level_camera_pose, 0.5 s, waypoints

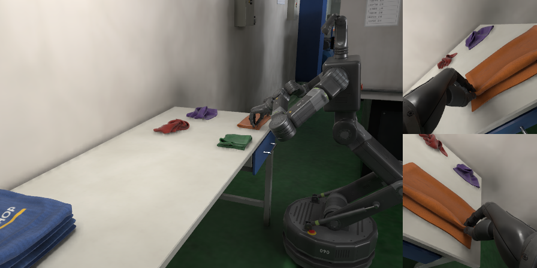R 388 579 1990, -18 98 9, -88 -20 44, 0, tips 16 41 125, 23 53 127, 7 52 126, -12 47 122, -28 49 109. L 285 578 1784, -18 98 10, 88 21 -44, 0, tips 18 -42 125, 22 -54 127, 5 -50 126, -12 -47 122, -28 -48 109. Base. Camera 1405, -1 33 94, 100 3 0
R597645748482598509412480544000t500500500i500500500m500500500r500500500l500500500 L571644696482598510588521456000t500500500i500500500m500500500r500500500l500500500 B500500500

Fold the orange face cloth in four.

R598644747490599506411489544024t499485499i498514498m496515498r500518500l500518500 L572644696490599505589512456025t497516499i499485499m500482499r499482500l500479500
